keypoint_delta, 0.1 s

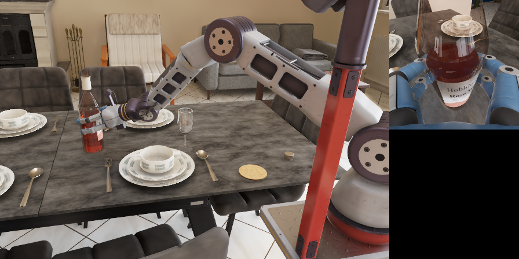R -363 473 1070, -89 35 28, 29 -1 96, 59, tips 18 -40 146, 18 36 146, -18 39 146, -18 -43 146. Base. Camera 1346, 1 42 91, 100 -3 0

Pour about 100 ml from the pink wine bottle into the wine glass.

R500500500505500516495500484t500533490i500454481m500453482r500548484 B500500500
